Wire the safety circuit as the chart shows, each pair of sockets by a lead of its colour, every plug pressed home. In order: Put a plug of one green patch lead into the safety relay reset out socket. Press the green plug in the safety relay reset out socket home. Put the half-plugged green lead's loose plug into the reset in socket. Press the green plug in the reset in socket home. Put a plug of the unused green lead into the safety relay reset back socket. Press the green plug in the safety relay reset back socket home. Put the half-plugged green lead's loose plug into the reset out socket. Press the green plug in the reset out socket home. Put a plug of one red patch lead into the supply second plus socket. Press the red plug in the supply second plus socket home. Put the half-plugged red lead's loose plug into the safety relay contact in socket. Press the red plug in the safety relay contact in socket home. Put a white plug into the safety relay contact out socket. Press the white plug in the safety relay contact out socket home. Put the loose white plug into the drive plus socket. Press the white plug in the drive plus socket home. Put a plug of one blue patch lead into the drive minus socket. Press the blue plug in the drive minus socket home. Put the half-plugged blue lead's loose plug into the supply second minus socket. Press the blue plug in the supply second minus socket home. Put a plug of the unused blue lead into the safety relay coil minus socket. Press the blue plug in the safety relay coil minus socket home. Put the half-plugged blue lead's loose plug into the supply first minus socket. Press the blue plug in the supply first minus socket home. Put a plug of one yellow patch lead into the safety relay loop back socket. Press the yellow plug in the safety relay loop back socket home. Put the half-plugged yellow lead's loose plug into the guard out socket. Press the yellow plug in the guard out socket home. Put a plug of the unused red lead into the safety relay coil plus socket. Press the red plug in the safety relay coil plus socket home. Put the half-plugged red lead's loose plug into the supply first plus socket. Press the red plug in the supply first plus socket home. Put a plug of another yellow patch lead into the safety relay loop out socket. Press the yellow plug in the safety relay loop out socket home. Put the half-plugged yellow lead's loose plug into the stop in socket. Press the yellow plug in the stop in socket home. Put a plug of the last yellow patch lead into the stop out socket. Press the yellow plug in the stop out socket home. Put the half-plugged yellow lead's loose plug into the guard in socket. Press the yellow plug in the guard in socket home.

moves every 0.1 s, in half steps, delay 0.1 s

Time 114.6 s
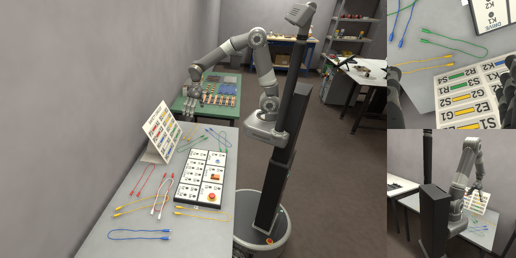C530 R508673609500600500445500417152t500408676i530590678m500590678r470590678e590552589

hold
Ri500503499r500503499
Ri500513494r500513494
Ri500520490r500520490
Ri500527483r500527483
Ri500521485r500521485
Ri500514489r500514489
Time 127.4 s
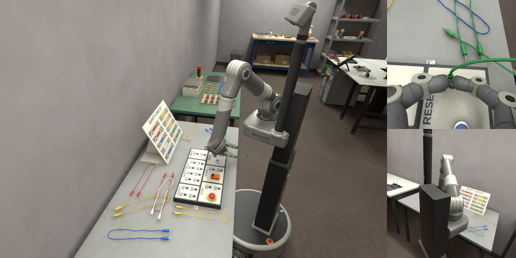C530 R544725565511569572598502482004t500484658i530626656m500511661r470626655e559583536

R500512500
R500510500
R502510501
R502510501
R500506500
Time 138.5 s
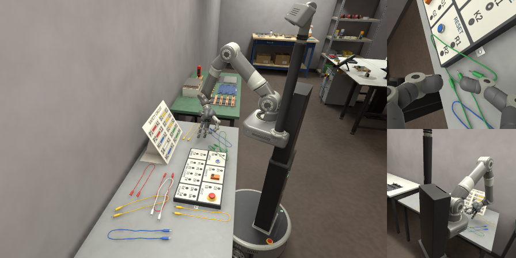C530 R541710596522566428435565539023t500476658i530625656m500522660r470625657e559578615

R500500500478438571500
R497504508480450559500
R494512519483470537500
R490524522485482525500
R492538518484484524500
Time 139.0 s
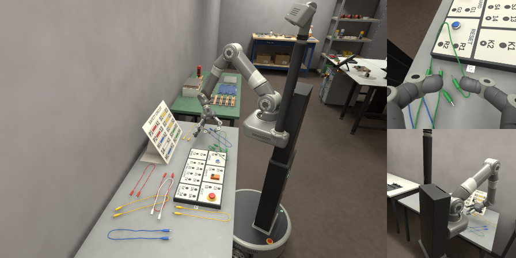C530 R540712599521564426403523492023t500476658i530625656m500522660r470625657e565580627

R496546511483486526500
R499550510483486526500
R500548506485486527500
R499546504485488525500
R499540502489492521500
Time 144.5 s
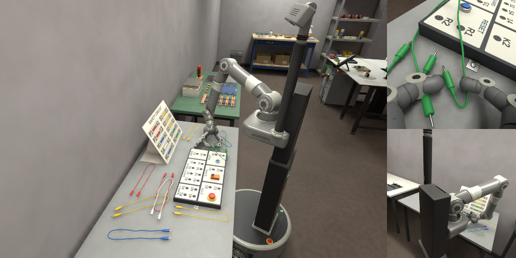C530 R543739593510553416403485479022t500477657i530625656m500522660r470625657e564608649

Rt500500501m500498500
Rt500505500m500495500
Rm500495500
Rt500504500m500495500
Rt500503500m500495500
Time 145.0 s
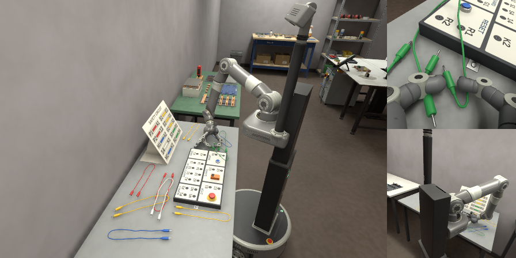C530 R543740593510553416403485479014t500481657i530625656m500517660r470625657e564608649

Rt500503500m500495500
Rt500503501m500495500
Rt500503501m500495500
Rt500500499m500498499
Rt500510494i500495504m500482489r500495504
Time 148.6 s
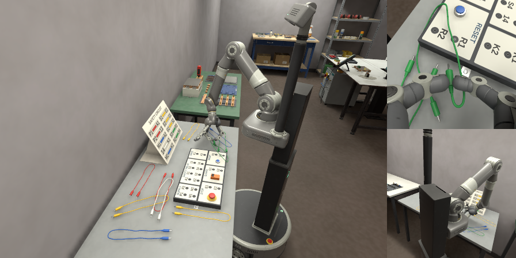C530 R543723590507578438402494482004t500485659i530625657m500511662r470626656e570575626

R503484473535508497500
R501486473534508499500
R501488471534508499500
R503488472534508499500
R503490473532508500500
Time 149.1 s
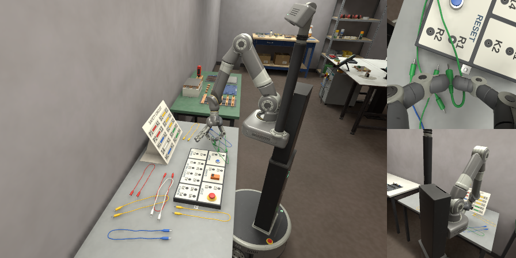C530 R543719583504594467400501490004t500485659i530625657m500511662r470626656e574561600

R502494475529506501500e513482429
R501496479525506502500
R500498481523506501500
R502498482521506501500
R502498482518506502500e510498440
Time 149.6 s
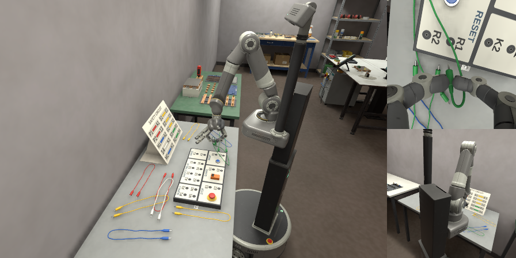C530 R543717577502600492400502498004t500485659i530625657m500511662r470626656e578556579

R501498484518506502500e509500442
R501500485520506503500e508502437
R501500484520504503500e510506434
R502500482520504503500e512508432
R502500482520506503500
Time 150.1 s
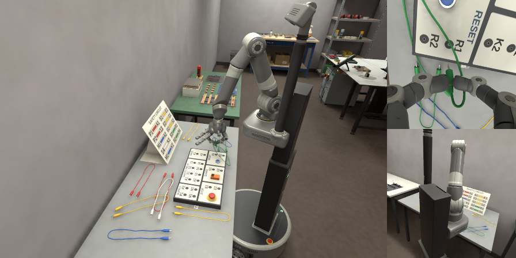C530 R544717573500599510400499503004t500485659i530625657m500511662r470626656e581556563

R502502482522508503500
R501502477524508504500e517522417
R503504473528508505500e519530412
R503508473532508506500e524540396
R502512475534508507500e526552393
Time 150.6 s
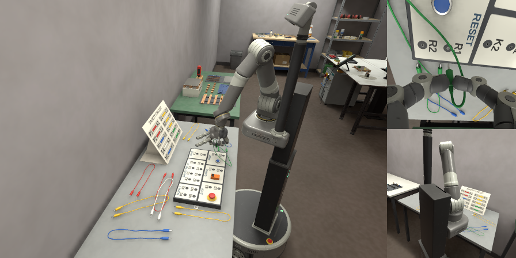C530 R544717568498595532401494510004t500485659i530625657m500511662r470626656e586561541

R501518479529506508500
R501530490518502504500
R501536498
R500524500500500500500
R500508500
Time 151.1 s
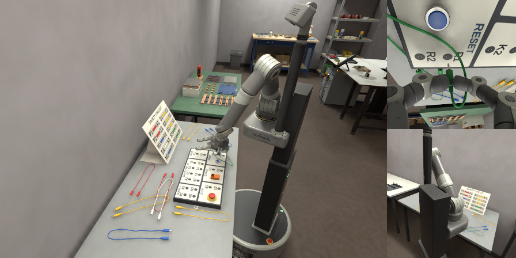C530 R544723564496586551402488512004t500485659i530625657m500511662r470626656e588574519

hold
hold
R500502500504500499500
R503506499508500501500
R501508496
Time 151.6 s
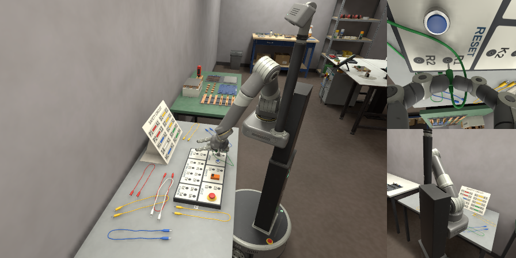C530 R544725564496585552402487512004t500485659i530625657m500511662r470626656e588576518

R501510498
R499510502
R499510502
R502510501
R502510501
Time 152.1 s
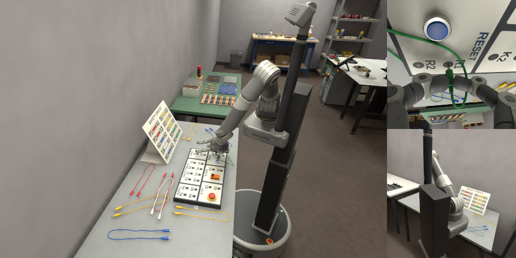C530 R544727564495584554402487512004t500485659i530625657m500511662r470626656e587579515

hold
hold
hold
hold
hold
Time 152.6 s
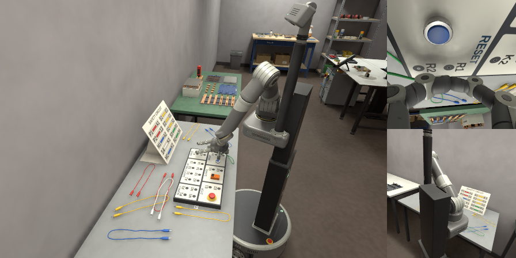C530 R545729564495584554402487512000t500488657i530625657m500506658r470626656e587580514

hold
R500500500
R500496500
R500488500
R500482500
R502480501
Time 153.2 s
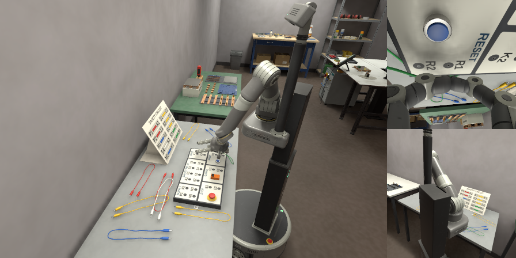C530 R544727564495584554402487512000t500488657i530625657m500506658r470626656e587579515

R500484500
R500492500
hold
hold
R499476502496500499500t500496501i500500499m500506501r500499501
R497454501490500499500t500486502m500517501
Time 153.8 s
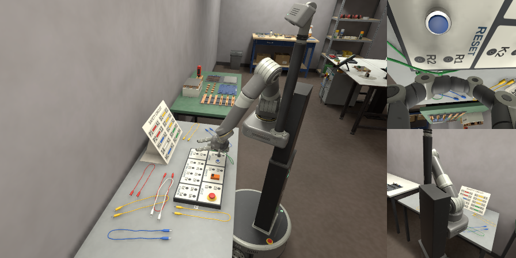C530 R545724564495584554402487512000t500488656i530625657m500506658r470626656e589577517

R495446503480498497500i500502498m500517501
R494448504472498495500t500490500i500503497m500512501r500499501
R491450503470500496500t500496500i500503497m500504501
R491450503470500496500i500505496
R492448504470498496500
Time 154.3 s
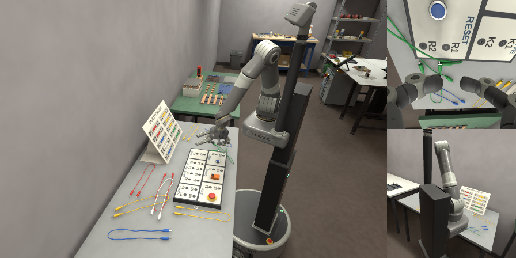C530 R543711564497593535401492513023t500476658i530621660m500522660r470625657e592559541

R491448503470498496500t500501500i500504496
R491452503472498497500i500501499m500499500
R491458503473500497500
R493470502478500497500
R494480500484498497500
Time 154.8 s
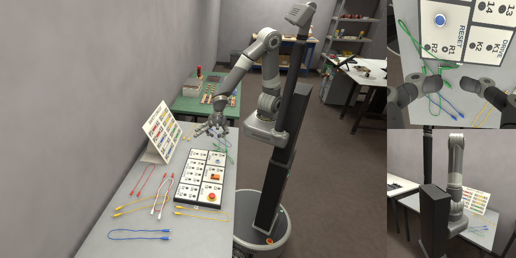C530 R541697564499600508401498513023t500476658i530625656m500522660r470625657e600549567

R496490501492500499500
hold
hold
R500500500
hold
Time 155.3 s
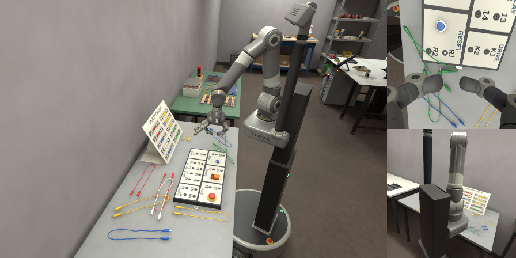C530 R540694564500600501401500512022t500476658i530625656m500521660r470625657e602548570

B498500498
B494500493
B489500488
B484500483
B480500478
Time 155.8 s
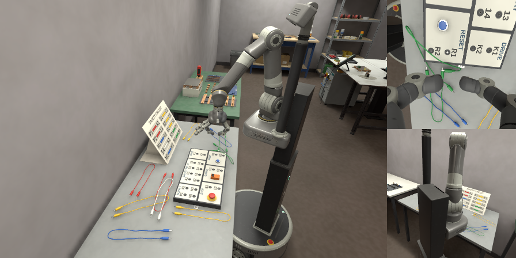C530 R542694564500600501401500515022t500476658i530625656m500521660r470625657e604548569

R502500501 B476501473
B472501469
B468501466
B464501462
B461502457
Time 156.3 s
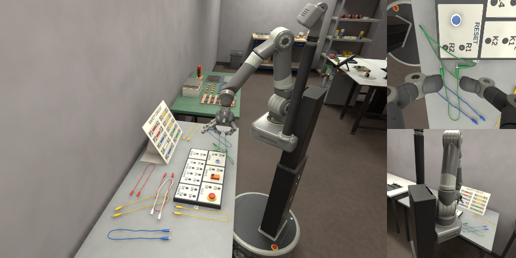C530 R555694566500600501404500526022t500476658i530625656m500521660r470625657e615548564

B457502453
B453502450
B450503446
B447503442
R499500502 B444503441
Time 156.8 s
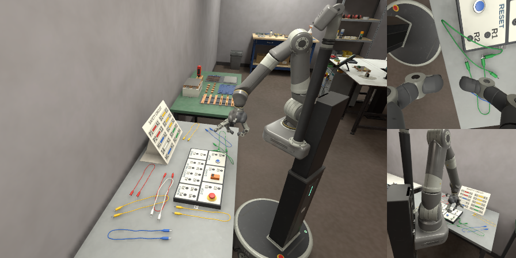C530 R575694566500600501411500545022t500476658i530625656m500521660r470625657e633548552

B441503437
B439504433
B436504431
B434505430
B433505427
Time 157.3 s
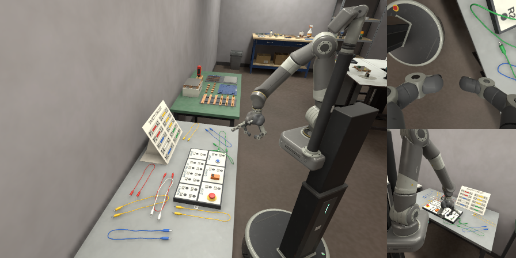C530 R605694558500600500427500569022t500476658i530625656m500521660r470625657e658548526

R500500500 B431505426
B430505426
B428506423
B428506423
R500500500 B427506424
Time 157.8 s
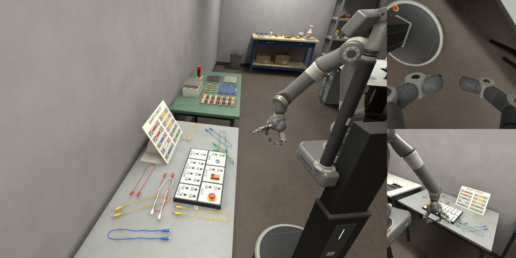C530 R632694541500600500451500587022t500476658i530625656m500521660r470625657e673548495

B427506423
B428506423
B428506423
B428506424
B429506425
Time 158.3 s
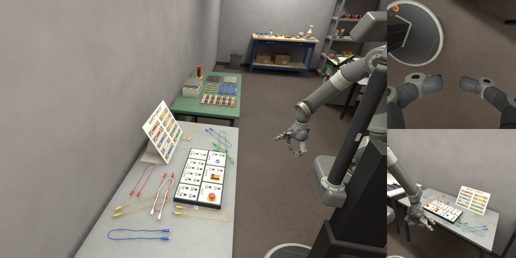C530 R651694518500600500477500597022t500476658i530625656m500521660r470625657e678548466

B430506426
B432505428
B434505432
B435505433
B437505435
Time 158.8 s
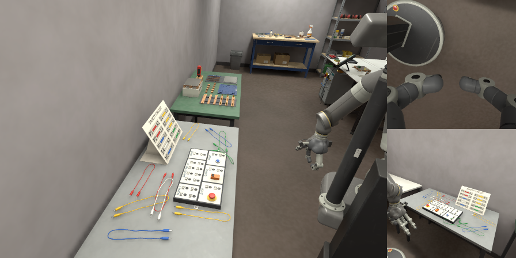C530 R664694490501600500507500600022t500476658i530625656m500521660r470625657e674548432

B440504439
B442504442
B445503444
B448503448
B451503451
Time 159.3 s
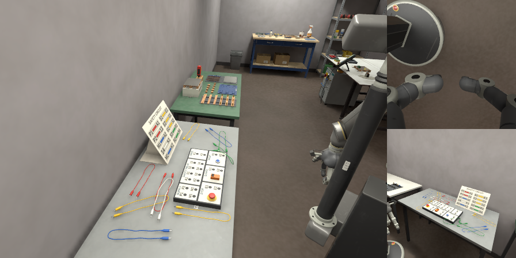C530 R667694464501600500531500595022t500476658i530625656m500521660r470625657e663548404

R499500502 B454502455
B458502460
B462501462
B466501467
B469501471
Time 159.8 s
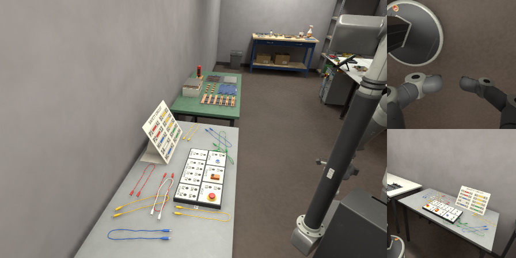C530 R666694445501600500548500588022t500476658i530625656m500521660r470625657e650548386

R500500500 B473501474
B477500479
B482500484
R499500502 B486500487
B490500490
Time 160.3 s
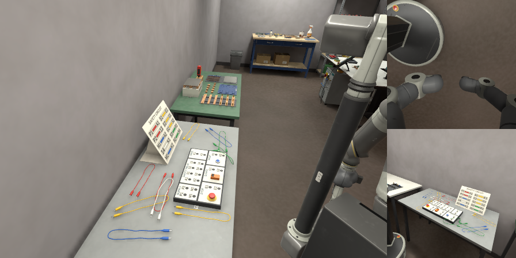C530 R663694435501600500556500583022t500476658i530625656m500521660r470625657e641548377

B495500494
hold
B502500500
B503500505
B505500510
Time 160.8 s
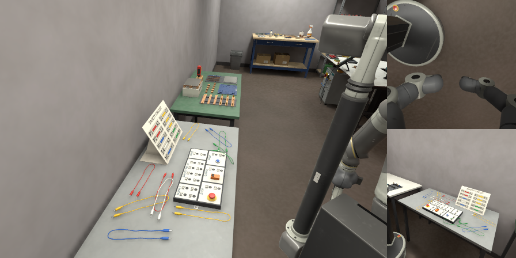C530 R662694434501600500557500582022t500476658i530625656m500521660r470625657e639548376

B507500515
B509500519
B511500524
B513500529
B514500533
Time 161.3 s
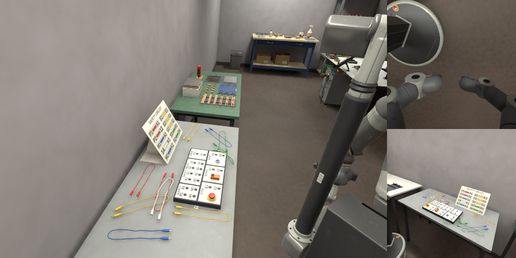C530 R659694439501600500550500587022t500476658i530625656m500521660r470625657e641548379

B515500536
B517501541
B519501545
B521501548
R500500500 B523501551
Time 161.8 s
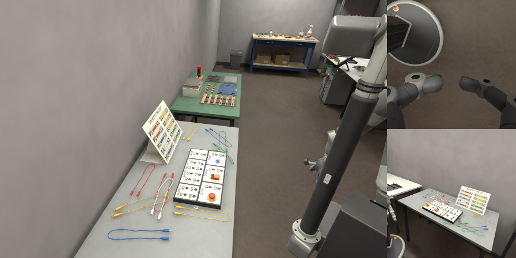C530 R652694448501600500535500594022t500476658i530625656m500521660r470625657e643548386

B524501555
B525501558
R498500499500498500500 B526501562
B527502566
B528502569
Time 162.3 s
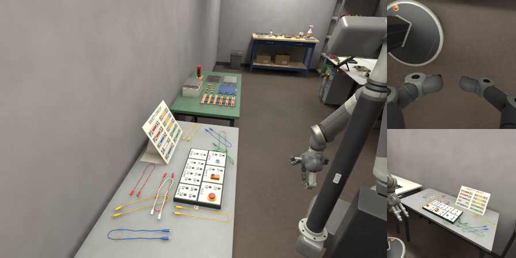C530 R639694460501600500512500599022t500476658i530625656m500521660r470625657e645548397

B530502569
B531502572
B531502575
B532503577
R498500499 B533503579
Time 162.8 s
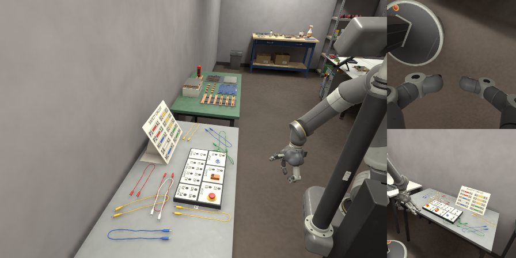C530 R620694470501600500484500599022t500476658i530625656m500521660r470625657e643548411

B534503579
B534503579
B534503581
B535503582
B535503583
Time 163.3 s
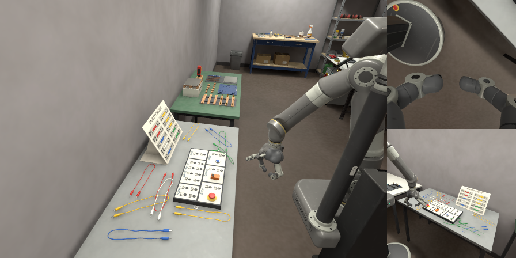C530 R596694474501600500453500589022t500476658i530625656m500521660r470625657e637548425

B535503584
B535503583
B535504583
B535504583
B535504580
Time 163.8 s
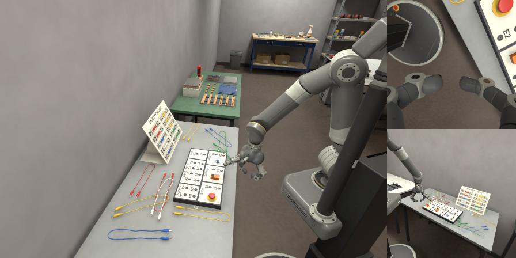C530 R569694469501600501425500566022t500476658i530625656m500521660r470625657e624548439

B534503579
B533503577
B533503577
B533503575
B532503573
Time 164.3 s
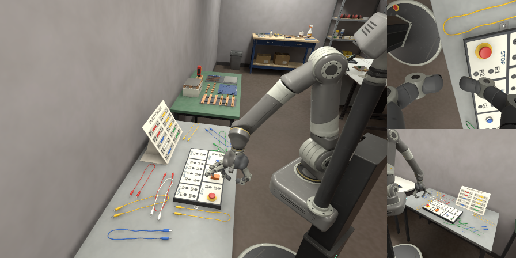C530 R551694458500600501409500542022t500476658i530625656m500521660r470625657e613548445

B531503571
B530503568
B528503564
B527503561
B527502557
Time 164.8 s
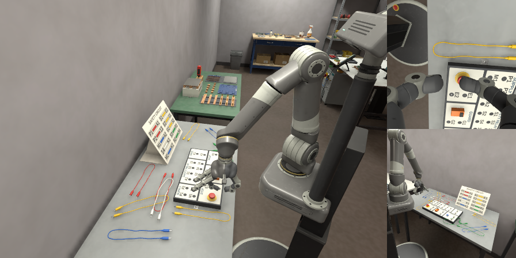C530 R536694443500600501401500514022t500476658i530625656m500521660r470625657e599548448

B526502554
R499500502 B524502553
B522502549
B521502545
B520502542
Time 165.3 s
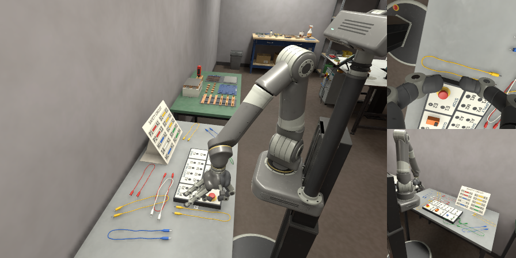C530 R527694428500600501400500491022t500476658i530625656m500521660r470625657e587548447

B518501538
B516501534
B515501532
B513501529
R499500502 B511501525
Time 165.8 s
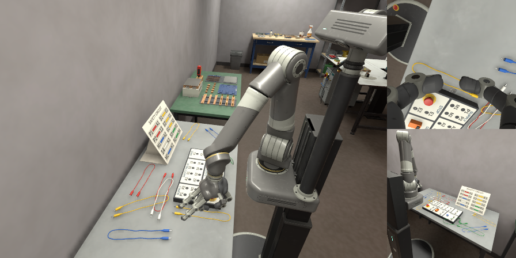C530 R523694417500600501403500475022t500476658i530625656m500521660r470625657e579548445

B510501522
B508501519
R497500501500502500500 B506501514
B504501511
B502501508
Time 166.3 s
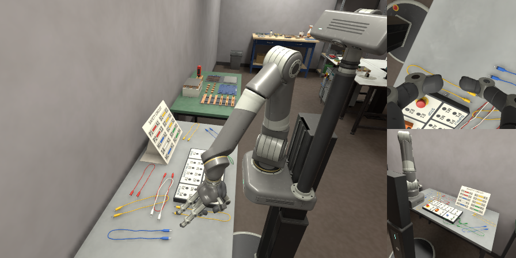C530 R521694412500600501405500469022t500476658i530625656m500521660r470625657e575548444

R502500501
hold
hold
hold
hold
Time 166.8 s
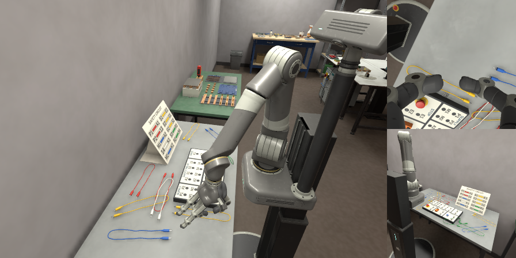C530 R522694411500600501405500468022t500476658i530625656m500521660r470625657e575548443

hold
R501500504500502500500 B500500500
R499498521501512498500
R499496542503524497500
R499498559506530496500
